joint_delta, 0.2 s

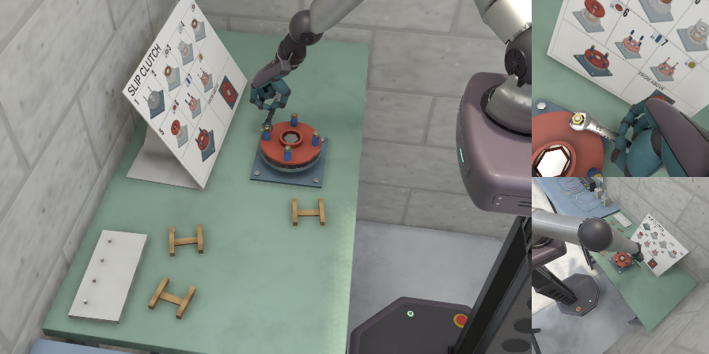R joints 61 75 37 85 -67 18 18, 527 -268 949, -21 8 -97, 97 -13 -22, 0, tips 19 40 103, 19 57 108, 7 45 62, -10 43 56, -22 42 51. Torso joints 928. Base. Camera 360 815 1875, 12 -68 -73, -99 -17 0

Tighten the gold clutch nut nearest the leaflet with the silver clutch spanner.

R491489482508498487531500t500500501i501496497m500500500r500500501l500500500 B500500500
